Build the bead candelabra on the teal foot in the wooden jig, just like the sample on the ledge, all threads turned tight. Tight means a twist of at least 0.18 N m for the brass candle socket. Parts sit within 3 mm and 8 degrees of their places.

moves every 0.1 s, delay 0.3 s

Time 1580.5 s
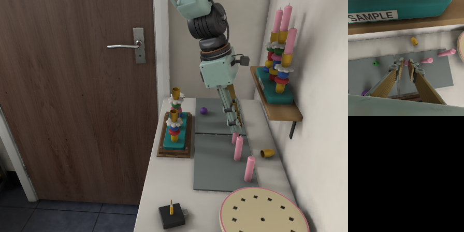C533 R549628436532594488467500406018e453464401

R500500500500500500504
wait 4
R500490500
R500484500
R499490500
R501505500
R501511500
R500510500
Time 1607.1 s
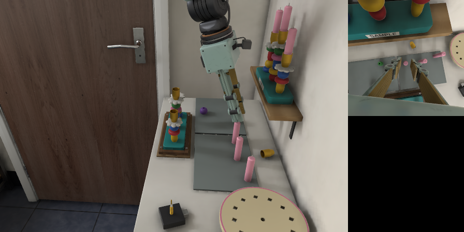C533 R549616436532594489467501406036e449456398

hold
hold
R500516500
R500530500
R501533500
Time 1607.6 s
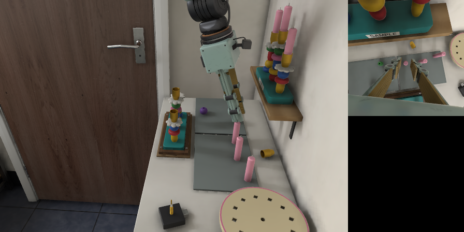C533 R549616436532594489467501406036e449456399

R500522500
R500510500
R500504500500500500500
hold
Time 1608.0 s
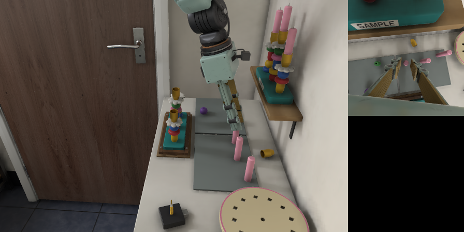C533 R550627436532594489467500406036e453463401

R500500500500500500478
hold
hold
hold
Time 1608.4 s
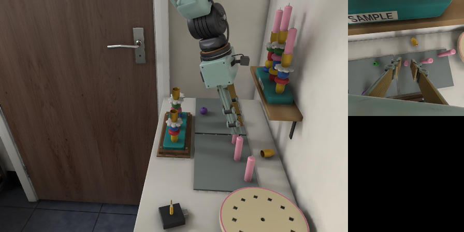C533 R550628436532594489467500406036e453464401

hold
hold
hold
R500500500500500500493
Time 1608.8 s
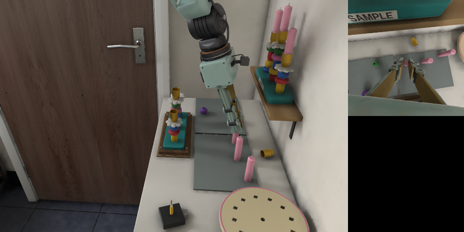C533 R550628436532594489467500406018e453464401

R500500500500500500504
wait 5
R499491500
R500484500
R500490500
R501504500
R501511500
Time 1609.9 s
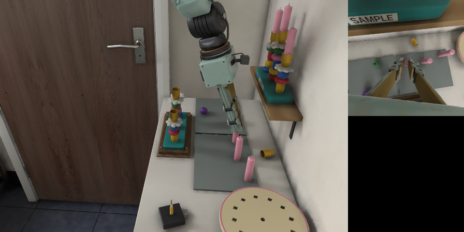C533 R549624436533594489467501406018e452462401

R500510500
hold
R500503500
hold
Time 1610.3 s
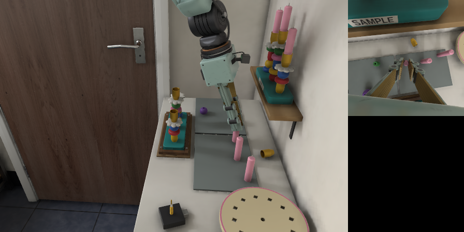C533 R550627436532594489467500406018e453464401

hold
R500500500500500500511
hold
hold
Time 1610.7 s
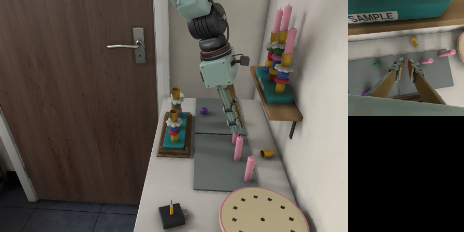C533 R550628436532594489467500406018e453464401

hold
hold
hold
hold
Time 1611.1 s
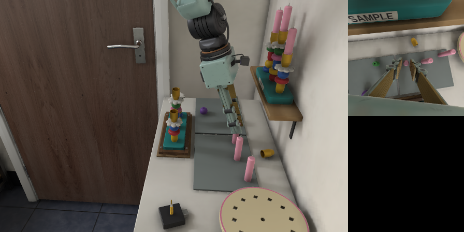C533 R550628436532594489467500406030e453464401

hold
R499483500
R499467500500500500506
R499466500
R500481500
R500494500
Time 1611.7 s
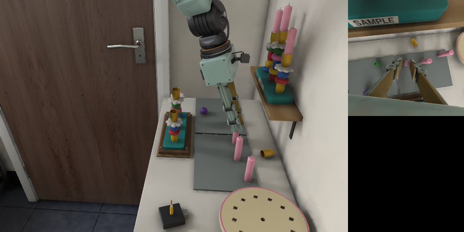C533 R549621436533594489467501406030e450459400

hold
hold
hold
hold
